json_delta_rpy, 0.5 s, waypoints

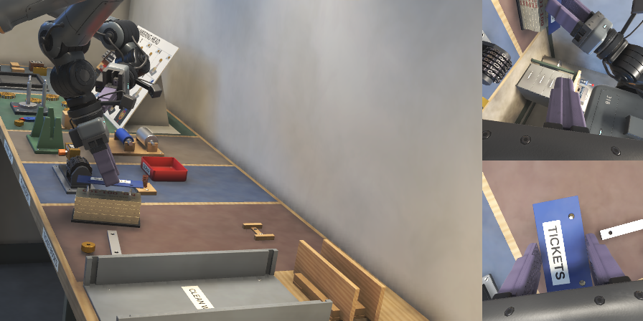R 394 -111 96, 41 -20 -89, -26 -96 10, 57. L 413 96 187, -54 -77 -34, -20 -28 94, 0. Base. Camera -3 -1485 577, 43 86 -28, 90 -40 15

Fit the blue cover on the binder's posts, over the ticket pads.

{"right": {"position": {"x": -0.1, "y": 0.1, "z": -7.6}, "rotation": {"roll": -0.1, "pitch": 0.0, "yaw": 0.1}, "grip": 0.54}, "left": {"position": {"x": 0.0, "y": 0.1, "z": 0.0}}, "base": {"forward": 0.1, "left": 0.0, "turn_left": 0.0}}
